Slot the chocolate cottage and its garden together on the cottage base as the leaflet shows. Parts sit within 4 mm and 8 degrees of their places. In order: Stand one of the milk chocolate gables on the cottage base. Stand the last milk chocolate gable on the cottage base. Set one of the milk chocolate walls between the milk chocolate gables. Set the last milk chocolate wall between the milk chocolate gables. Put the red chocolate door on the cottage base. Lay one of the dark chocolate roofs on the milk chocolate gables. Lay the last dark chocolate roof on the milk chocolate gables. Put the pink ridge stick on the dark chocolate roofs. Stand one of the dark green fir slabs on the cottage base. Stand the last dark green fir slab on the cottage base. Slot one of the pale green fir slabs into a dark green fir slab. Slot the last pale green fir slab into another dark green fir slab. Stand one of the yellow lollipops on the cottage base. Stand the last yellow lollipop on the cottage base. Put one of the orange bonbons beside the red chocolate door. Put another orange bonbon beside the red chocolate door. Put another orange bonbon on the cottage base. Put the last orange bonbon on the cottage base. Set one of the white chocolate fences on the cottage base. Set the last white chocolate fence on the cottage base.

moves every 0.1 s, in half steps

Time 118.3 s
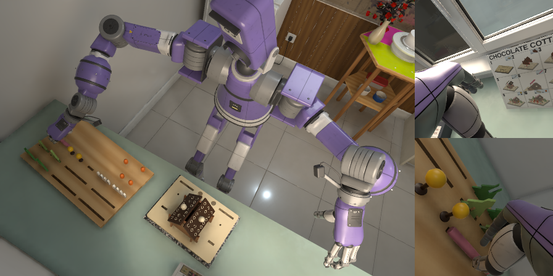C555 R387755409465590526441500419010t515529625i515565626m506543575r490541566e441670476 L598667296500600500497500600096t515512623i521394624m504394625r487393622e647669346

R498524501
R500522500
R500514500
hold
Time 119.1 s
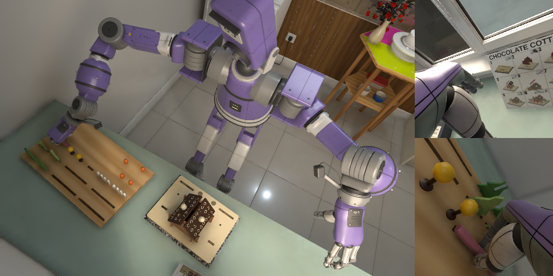C555 R387758409464590525441499419003t514533625i516559626m506543575r490541566e440671474 L598667296500600500497500600096t515512623i521394624m504394625r487393622e647669346

hold
Rt501505499i501495499
Rt502511497i502492496m500500498r500500498
Rt502516496i502488495m500500497r500500497
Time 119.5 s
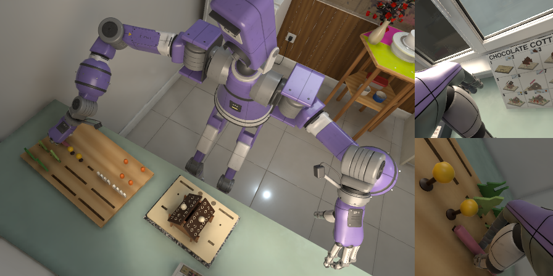C555 R387758409464590525441499419002t515533624i516558626m506544573r490541565e440671474 L598667296500600500497500600096t515512623i521394624m504394625r487393622e647669346

R502500504i502487495m500500497r500500497
R501492502m500500497r500500497
R500486500t501511497i502488496m500500497r500500497
R500484500t501507498i501492498m500500497r500500497
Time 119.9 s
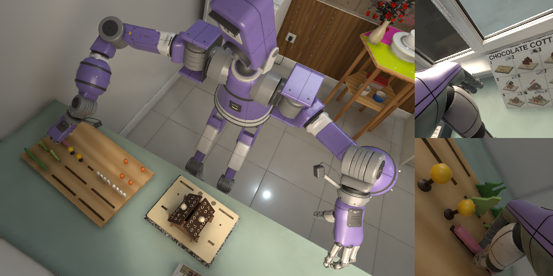C555 R387756410464590526441500419001t515534625i516558626m506544570r490541561e440670475 L598667296500600500497500600096t515512623i521394624m504394625r487393622e647669346

R500488500t501506498i501494498m500500497r500500497
R500494500m500500497r500501498
Rm500500497
hold
R500500500
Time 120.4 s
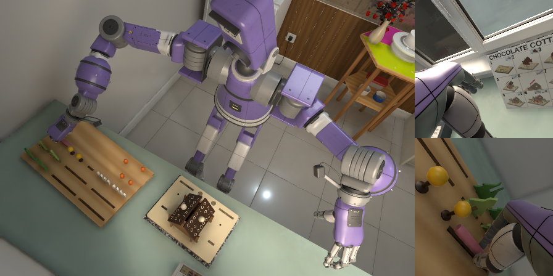C555 R387755410464590526441500419002t515534624i516558626m506544566r490542558e441670476 L598667296500600500497500600096t515512623i521394624m504394625r487393622e647669346

R500492500
R501478497
R507458491502498499500
R516438481502494499500
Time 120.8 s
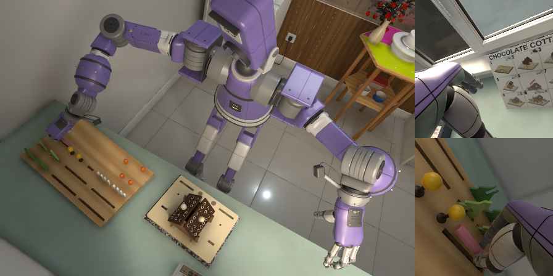C555 R388750409464590526441500419002t515534624i516558626m506544565r490542558e441669478 L598667296500600500497500600096t515512623i521394624m504394625r487393622e647669346

R529430460500486500500
R543438441500480500500i501493498m500500501
R554454426500476500500
R561470417500474500500
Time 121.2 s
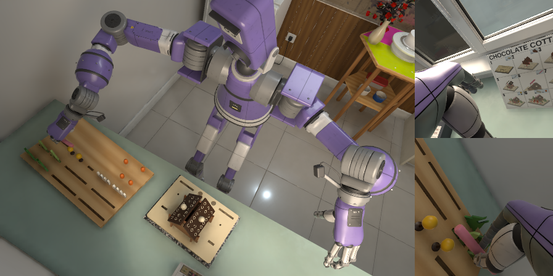C555 R397737397461590521453500412002t515534624i516558626m507544566r490542558e441668478 L598667296500600500497500600096t515512623i521394624m504394625r487393622e647669346

R563482416500472500500
R565488415500472500500
R563490416500472500500
R566490414500470500500e490484439
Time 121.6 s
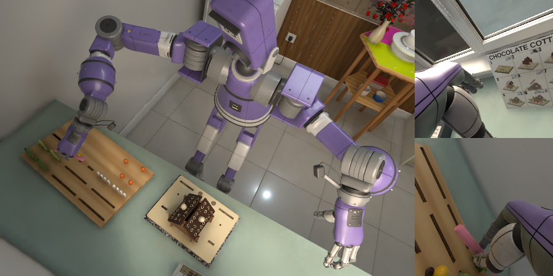C555 R410734378457590512473500404002t515534624i516558626m507544566r490542558e439666467 L598667296500600500497500600096t515512623i521394624m504394625r487393622e647669346

R566490414500470500500e493484436
R567490416500472500500
R572492423499472498500
R576490428499470498500
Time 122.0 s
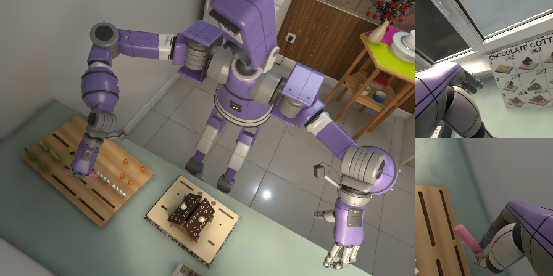C555 R426732360456590503494500400002t515534624i516558626m507544566r490542558e438664453 L598667296500600500497500600096t515512623i521394624m504394625r487393622e647668346

R580488432500468500500e503488445
R585488439500468500500e506486446
R589488444498468501500e507490449
R594488450498468501500e509494449
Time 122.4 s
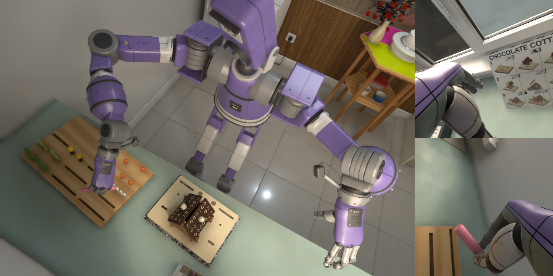C555 R444729346456589492519500402002t515534624i516558626m507544566r490542558e439662441 L598667296500600500497500600096t515512623i521394624m504394625r487393622e647668346

R596490460500470500500e511490452
R601488467500470500500
R603488473499470498500
R606492480500468500500
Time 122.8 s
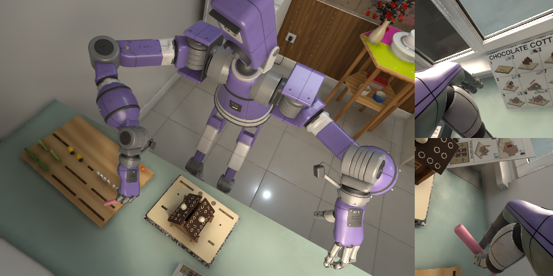C555 R466727338459589482540500408002t515534624i516558626m507544566r490542558e441660431 L598667296500600500497500600096t515512623i521394624m504394625r487393622e647668346

R606490484500470500500e515492457
R606490489500470500500e520488453
R605490492500470500500e520490455
R604488490499472498500e525492451
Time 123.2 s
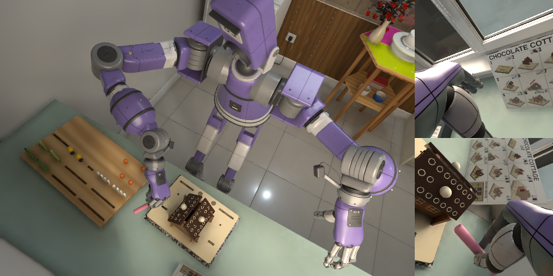C555 R490724335463589473560500420002t515534624i516558626m507544566r490542558e446658421 L598666296500600500497500600096t515512623i521394624m504394625r487393622e647668346

R605492492499472498500e527492450
R608492490500470500500
R602496490500472500500
R589500491500476500500
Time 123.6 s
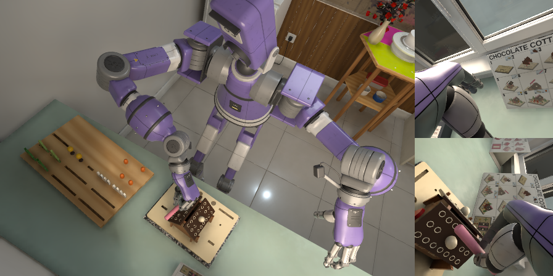C555 R513723333470589466576500435002t515534624i516558626m507544566r490542558e453657409 L598667296500600500497500600096t515512623i521394624m504394625r487393622e647668346

R567508494500480500500
R540516497499488498500
R519516499499494498500
hold
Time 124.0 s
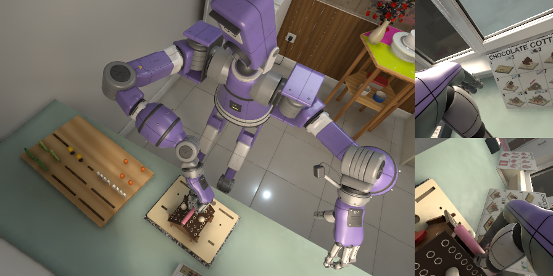C555 R523726332474589463582500443002t515534624i516558626m507544566r490542558e457659404 L598667296500600500497500600096t515512623i521394624m504394625r487393622e647668346

R500502500
hold
hold
R500502500
R499504503
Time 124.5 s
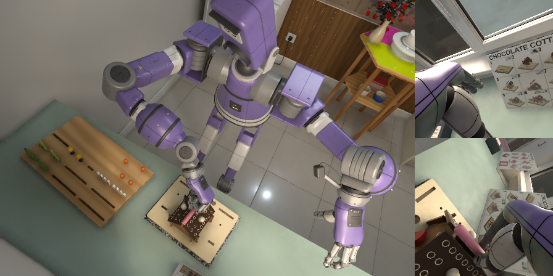C555 R523726332474589463582500443002t515534624i516558626m507544566r490542558e457660404 L598667296500600500497500600096t515512623i521394624m504394625r487393622e647668346

R499506503
R498508501e500496500
R500508500e505496496
R500506500e500502500
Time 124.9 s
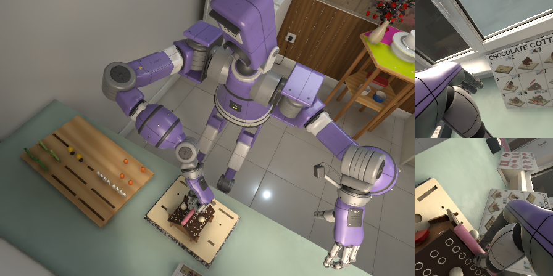C555 R523727332474589463582500443002t515534624i516558626m507544566r490542558e457659403 L598667296500600500497500600096t515512623i521394624m504394625r487393622e647668346

R500506500
R500504500
hold
hold
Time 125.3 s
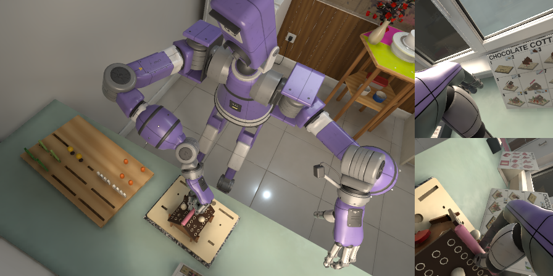C555 R523728333474589463582500443002t515534624i516558626m507544566r490542558e457660403 L598667296500600500497500600096t515512623i521394624m504394625r487393622e647668346

R500500500
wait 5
Rt500503499i501496499
Rt500501500i500499500
Rt500499500i500501500
Rt500498500i499501500
Rt500498500i499502500
Rt500497500i499503500
Ri500504500
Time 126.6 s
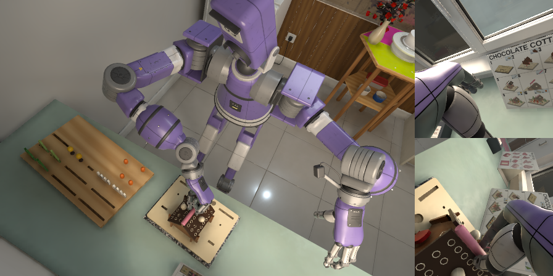C555 R523728333474589463582500443007t514531624i515561626m507544566r490542558e457660403 L598667296500600500497500600096t515512623i521394624m504394625r487393622e647668346

Rm500500502r500499503
Rt501500500r500499505
Rm500500502r500499505
R500496500i500500499m500500502r500500504
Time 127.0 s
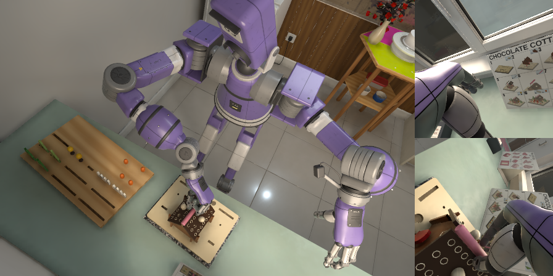C555 R523728333474589463582500443009t515530624i516564626m507544568r490540563e457660403 L598667296500600500497500600096t515512623i521394624m504394625r487393622e647668346

R500490500m500500502
R500486500m500500502r500500502
R500488500m500500502
R500492500502500499500m500500502
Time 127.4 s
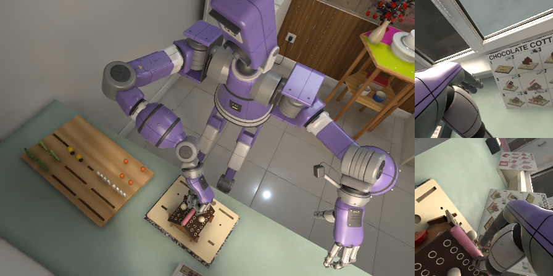C555 R523726333474589463582500443009t515530624i516564625m507544571r490540566e457659404 L598667296500600500497500600096t515512623i521394624m504394625r487393622e647668346

Rm500500502
R500498500m500500502
hold
Rm499500501
R494496502t500501500
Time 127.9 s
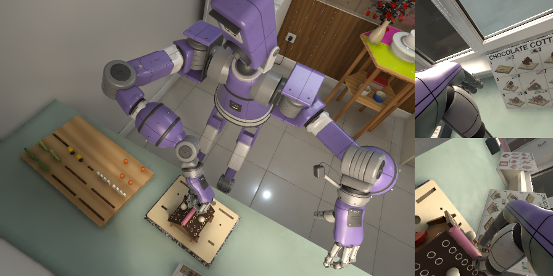C555 R523725333474589463582500443009t515530624i516564625m506544573r490540566e457658404 L598667296500600500497500600096t515512623i521394624m504394625r487393622e647668346

R484490504500504500500t500505499i500497499r500500499
R467488509502512499500t500502500i499500500m500500501r500499500
R442492517505520496500t500502500i499500500r500499500
R422496526506526493500t501505499i501495499m500500499r500500499
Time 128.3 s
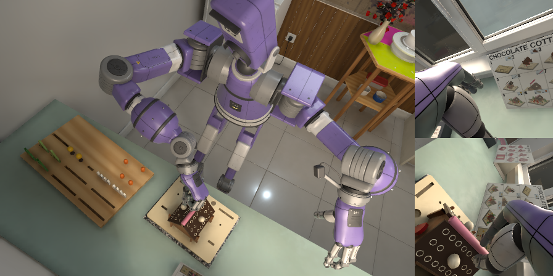C555 R516723335472590467577500436006t515533624i515563625m506544574r490540566e453657409 L598667296500600500497500600096t515512623i521394624m504394625r487393622e647668346

R404502531506530493500t500499500i500498500m501500500r500501500e461498564
R402508530506532493500t500503499i500498500m500500499e463496567
R398510531506534493500t499497501i499502501m500500501r500500501
R398510531506534493500t500501500i500499500
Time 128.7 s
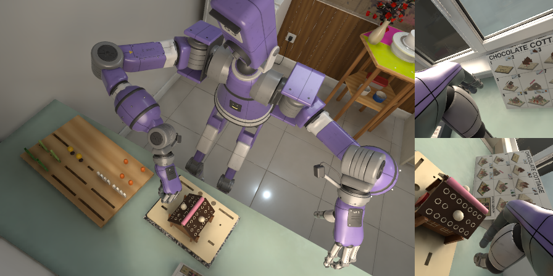C555 R494725342471593478559499420003t515535624i515561625m506543574r490540566e444657424 L598667296500600500497500600096t515512623i521394624m504394625r487393622e647668346

R398510531506532493500t500498501i500500501
R400510530506532493500
R398512531505534491500e485504563
R400510530505534491500t500499500
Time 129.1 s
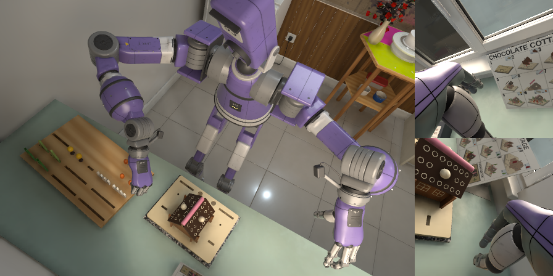C555 R472727349473596489537500407005t515533625i515561626m506544574r490540566e440659439 L598667296500600500497500600096t515512623i521394624m504394625r487393622e648668346

R400510530503534492500
R399512533503532492500
R394510533501534491500
R398510531501534491500
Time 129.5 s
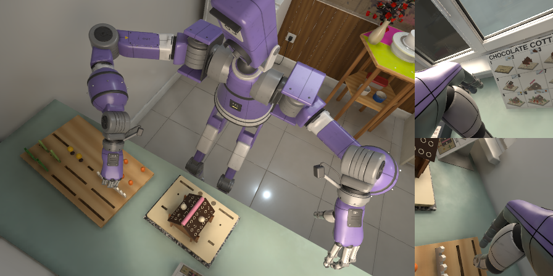C555 R450729356478597497513500401005t515532625i516561626m506544574r490540566e438662451 L598667296500600500497500600096t515512623i521394624m504394625r487393622e648668346

R397510534501534491500e498502538
R397510534501534491500e500500530
R396508532499534492500e501504528
R396508532499534492500
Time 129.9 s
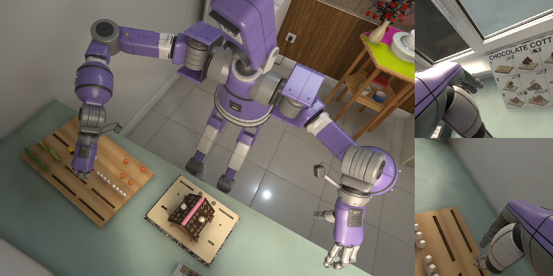C555 R427731363485599502487500401005t515532625i516561626m506544574r490540566e438662458 L598666296500600500497500600096t515512623i521394624m504394625r487393622e647668346

R399514533499532492500
R397510534497532493500
R395510534497534493500
R395510534497534493500
